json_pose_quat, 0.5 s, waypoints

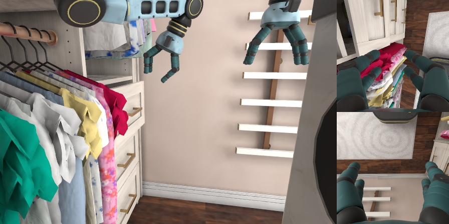R 399 -28 319, 0 0 -100, 0 100 0, 112, tips 19 -66 131, 19 66 131, -19 66 131, -19 -66 131. L 460 305 277, 8 43 -90, -2 -90 -44, 44, tips 19 29 131, 19 -31 131, -19 -31 131, -19 31 131. Camera -175 161 303, 96 16 -23, 17 -99 1
{"right": {"position": [0.399, -0.028, 0.319], "rotation": [0.001, 0.000, 1.000, 0.000], "gripper": 0.112, "thumb": [0.019, -0.066, 0.131], "index": [0.019, 0.066, 0.131], "middle": [-0.019, 0.066, 0.131], "ring": [-0.019, -0.066, 0.131]}, "left": {"position": [0.460, 0.305, 0.277], "rotation": [0.224, -0.974, 0.017, -0.038], "gripper": 0.044, "thumb": [0.019, 0.029, 0.131], "index": [0.019, -0.031, 0.131], "middle": [-0.019, -0.031, 0.131], "ring": [-0.019, 0.031, 0.131]}}

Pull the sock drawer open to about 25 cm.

{"right": {"position": [0.393, -0.055, 0.319], "rotation": [0.000, 0.000, 1.000, -0.001]}, "left": {"position": [0.573, 0.333, 0.290], "rotation": [0.350, -0.934, 0.030, -0.073], "gripper": 0.040, "thumb": [0.019, 0.028, 0.131], "index": [0.019, -0.028, 0.131], "middle": [-0.019, -0.028, 0.131], "ring": [-0.019, 0.028, 0.131]}}
